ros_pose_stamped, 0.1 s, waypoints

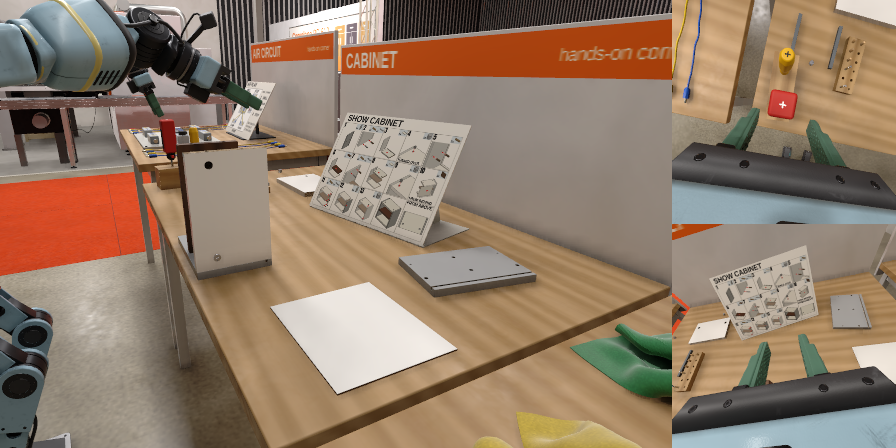R 592 -388 1083, 86 7 -50, 8 -100 0, 40. L 507 322 1013, 34 2 -94, 2 -100 -1, 66. Base. Camera 328 -1225 1139, 45 83 -33, 88 -48 1
right_pose: {position: {x: 0.5921, y: -0.3878, z: 1.0834}, orientation: {x: -0.866, y: -0.036, z: -0.499, w: 0.021}}
right_gripper: {position: 0.0400}
left_pose: {position: {x: 0.5074, y: 0.3217, z: 1.0132}, orientation: {x: -0.985, y: -0.008, z: -0.174, w: 0.007}}
left_gripper: {position: 0.0665}
base: {forward: 0.0000, left: 0.0000, turn_left: 0.000}

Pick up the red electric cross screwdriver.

right_pose: {position: {x: 0.5921, y: -0.3881, z: 1.0835}, orientation: {x: -0.865, y: -0.040, z: -0.499, w: 0.024}}
left_pose: {position: {x: 0.5074, y: 0.3268, z: 1.0071}, orientation: {x: -0.984, y: -0.024, z: -0.179, w: 0.007}}
base: {forward: 0.0003, left: 0.0006, turn_left: 0.000}
